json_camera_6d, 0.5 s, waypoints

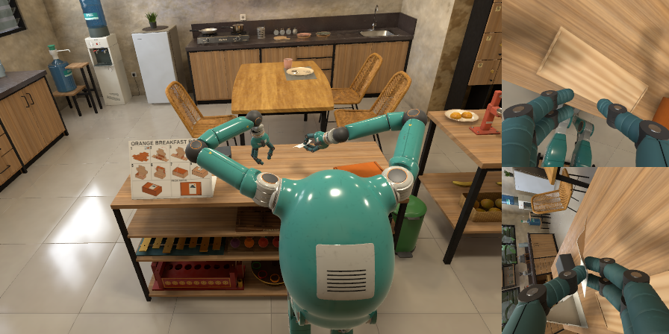R 283 -116 1660, -51 12 85, 50 85 18, 0, tips 0 -6 144, 12 6 146, -12 5 145. L 66 -39 1570, 22 74 64, 88 -43 19, 27, tips 0 23 145, 12 -22 147, -12 -22 147. Base. Camera 1813, -6 -84 -54
{"right": {"position": [0.283, -0.116, 1.660], "rotation": [0.698, -0.516, 0.497, 0.499, 0.848, 0.179], "gripper": 0.000, "thumb": [0.000, -0.006, 0.144], "index": [0.012, 0.006, 0.146], "middle": [-0.012, 0.005, 0.145]}, "left": {"position": [0.066, -0.039, 1.570], "rotation": [-0.413, -0.524, 0.745, 0.883, -0.430, 0.187], "gripper": 0.027, "thumb": [0.000, 0.023, 0.145], "index": [0.012, -0.022, 0.147], "middle": [-0.012, -0.022, 0.147]}, "base": [0.000, 0.000, 0.000]}

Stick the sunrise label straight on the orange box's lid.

{"right": {"position": [0.283, -0.116, 1.660], "rotation": [0.698, -0.516, 0.497, 0.499, 0.848, 0.180], "gripper": 0.000, "thumb": [0.000, 0.019, 0.128], "index": [0.012, -0.014, 0.135], "middle": [-0.012, -0.014, 0.135]}, "left": {"position": [0.067, -0.039, 1.570], "rotation": [-0.413, -0.524, 0.745, 0.883, -0.430, 0.187], "gripper": 0.028, "thumb": [0.000, 0.023, 0.145], "index": [0.012, -0.022, 0.147], "middle": [-0.012, -0.022, 0.147]}, "base": [-0.022, -0.083, -0.090]}
